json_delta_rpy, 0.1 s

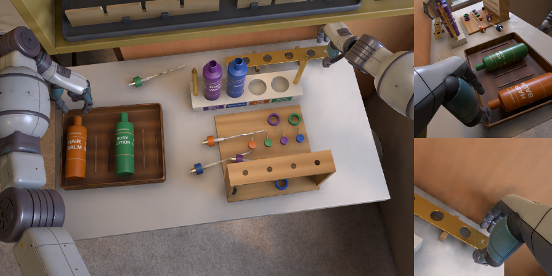R 931 -399 43, 14 0 -99, 99 1 14, 53, tips 21 22 153, 30 95 155, 6 95 155. L 802 414 83, -27 18 -95, 4 98 17, 21, tips 21 -29 153, 22 -87 155, 9 -54 92. Base. Camera 263 77 1195, 33 -4 -94, -13 -99 0

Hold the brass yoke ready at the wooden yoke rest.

{"right": {"position": {"x": 0.9, "y": 0.2, "z": -3.6}}, "left": {"grip": 0.17}}
